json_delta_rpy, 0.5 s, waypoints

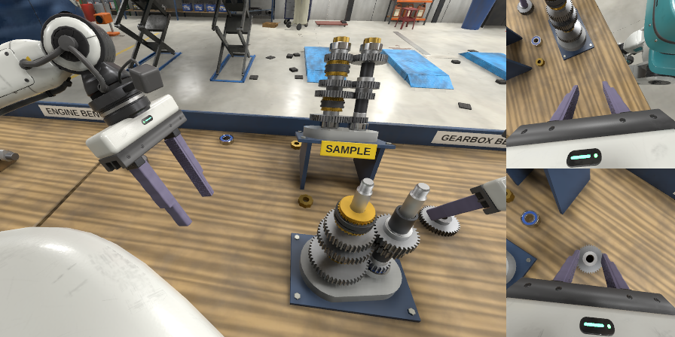R 671 -42 42, 24 38 -89, 85 -53 0, 54. L 281 307 146, 13 -44 -89, -95 -30 0, 58. Base. Head 40 40. Camera 135 55 454, 58 49 -64, 65 -76 0

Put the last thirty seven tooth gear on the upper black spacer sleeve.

{"right": {"position": {"x": 0.0, "y": 0.0, "z": -10.0}, "rotation": {"roll": 0.0, "pitch": -0.1, "yaw": 0.0}, "grip": 0.11}, "left": {"position": {"x": -0.7, "y": -0.1, "z": 0.7}, "rotation": {"roll": 0.0, "pitch": -0.2, "yaw": -0.3}}}
